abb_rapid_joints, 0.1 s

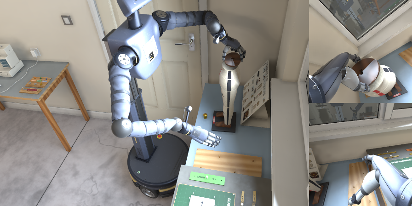R joints 50 59 -95 108 -10 -29 138, 499 -172 292, 17 62 -76, 97 -26 0, 96, tips 15 -23 117, 21 117 118, 4 117 119, -13 117 115, -28 114 95. L joints 67 50 -60 123 47 -99 72, 518 211 535, 1 0 -100, -97 -23 -1, 85, tips 14 3 125, 24 -97 126, 6 -97 125, -10 -43 56, -22 -42 50. Torso joints 863. Base. Camera 831 -1106 1477, -42 61 -68, 88 44 -15
T_ROB_R: MoveAbsJ [49.9,58.6,-95.1,107.6,-9.5,-29.5,137.7], vmax, fine, tool0;
T_ROB_R: g_MoveTo 96.0;
T_ROB_R: Set_thumb [15.1,-23.3,117.5];
T_ROB_R: Set_index [21.1,116.6,117.8];
T_ROB_R: Set_middle [3.6,116.6,119.1];
T_ROB_R: Set_ring [-12.5,117.4,115.4];
T_ROB_R: Set_little [-27.9,113.9,95.2];
T_ROB_L: MoveAbsJ [66.8,50.2,-59.7,122.6,46.6,-98.7,71.7], vmax, fine, tool0;
T_ROB_L: g_MoveTo 84.8;
T_ROB_L: Set_thumb [14.1,2.5,124.7];
T_ROB_L: Set_index [23.6,-97.2,126.1];
T_ROB_L: Set_middle [6.0,-97.5,124.9];
T_ROB_L: Set_ring [-10.4,-43.3,55.7];
T_ROB_L: Set_little [-21.9,-42.0,50.5];
Set_torso [863.2];
Set_base [0.0,0.0,0.0];

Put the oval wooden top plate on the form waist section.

T_ROB_R: MoveAbsJ [49.9,58.6,-95.0,107.6,-9.5,-29.4,137.7], vmax, fine, tool0;
T_ROB_R: Set_thumb [15.0,-23.4,117.4];
T_ROB_R: Set_index [21.0,116.7,117.3];
T_ROB_R: Set_middle [3.7,116.6,119.1];
T_ROB_R: Set_ring [-12.4,116.9,115.1];
T_ROB_R: Set_little [-28.0,113.9,95.3];
T_ROB_L: MoveAbsJ [66.1,51.2,-59.3,124.5,47.1,-99.3,72.6], vmax, fine, tool0;
T_ROB_L: g_MoveTo 70.0;
T_ROB_L: Set_thumb [16.4,-49.4,117.7];
T_ROB_L: Set_index [21.7,-72.4,127.2];
T_ROB_L: Set_middle [6.0,-70.5,121.9];
T_ROB_L: Set_ring [-10.6,-43.6,55.5];
T_ROB_L: Set_little [-21.5,-42.0,50.5];
